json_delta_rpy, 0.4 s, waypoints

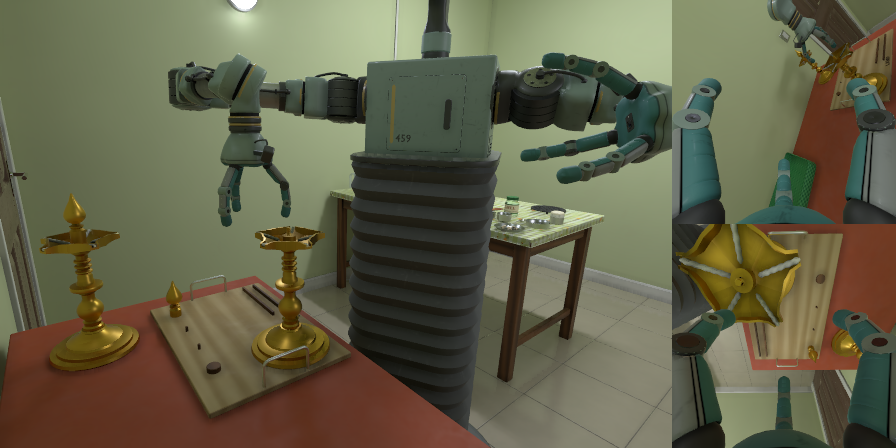R 379 -267 292, 0 1 -100, 50 -86 -1, 118, tips 0 -67 147, 58 34 147, -58 34 147. L 411 225 452, 25 -96 -10, -88 -18 -43, 142, tips 0 82 147, 71 -41 147, -71 -41 147. Base. Camera 974 185 459, -88 -40 -25, -41 91 1

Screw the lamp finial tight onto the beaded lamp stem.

{"right": {"position": {"x": -22.8, "y": -96.1, "z": -31.9}, "rotation": {"roll": -0.4, "pitch": -0.2, "yaw": -0.1}, "grip": 0.62, "thumb": {"thumb_x": 0.0, "thumb_y": 9.6, "thumb_z": 0.1}, "index": {"index_x": -16.6, "index_y": -10.0, "index_z": 0.0}, "middle": {"middle_x": 16.5, "middle_y": -9.8, "middle_z": 0.0}}, "left": {"position": {"x": -0.9, "y": -1.4, "z": 0.5}, "rotation": {"roll": 0.1, "pitch": -0.1, "yaw": 0.0}}, "base": {"forward": 0.1, "left": 0.1, "turn_left": 0.0}}
